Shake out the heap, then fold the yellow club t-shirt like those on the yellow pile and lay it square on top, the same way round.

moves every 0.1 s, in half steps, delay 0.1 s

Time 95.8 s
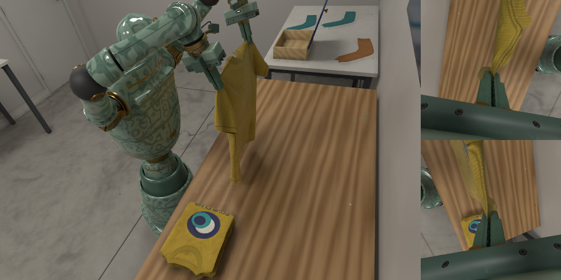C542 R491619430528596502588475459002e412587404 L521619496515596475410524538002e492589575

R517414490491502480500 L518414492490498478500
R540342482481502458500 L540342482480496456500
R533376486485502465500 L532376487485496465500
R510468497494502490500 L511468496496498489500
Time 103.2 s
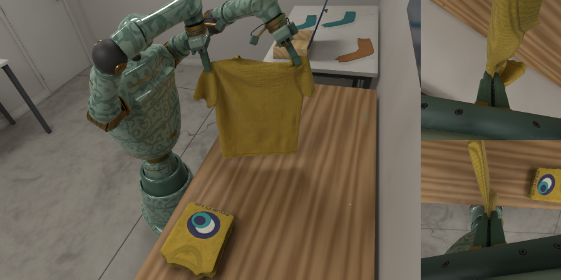C542 R483620468513599493486495401002e422579426 L558619457545584469519525595002e492600528

hold
L501498502
hold
hold
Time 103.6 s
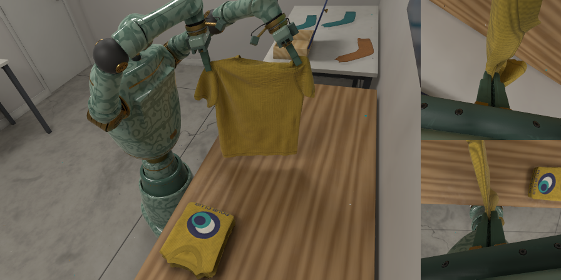C542 R484620469513599493486495401002e423578427 L558619457545583468521525595002e492600528

hold
B501498497
B503490486
B506478468
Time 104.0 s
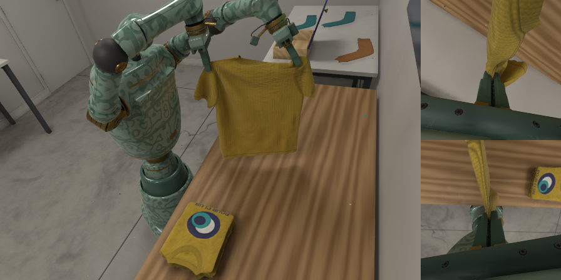C542 R483620467513599492484494401002e421578424 L557619454545583467522525594002e492601525

R496500489 B508466452
B509458441
B510455438
B510458442
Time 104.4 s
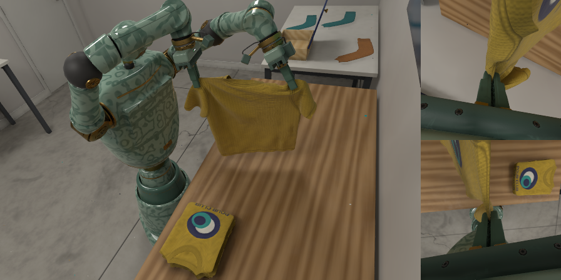C542 R472620440512599491471495405002e408579411 L544619417540583462535525590002e490601502

B508467453
B505479470
B502491486
hold
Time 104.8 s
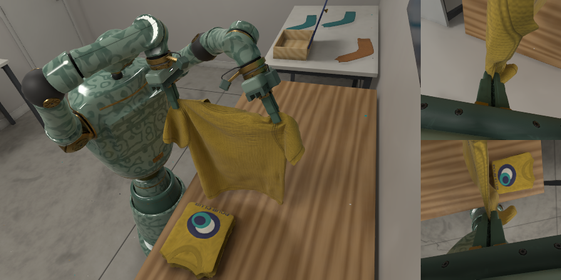C542 R459620418511599490459495409002e390579395 L527619386535583458545524586002e484601474

hold
hold
hold
hold
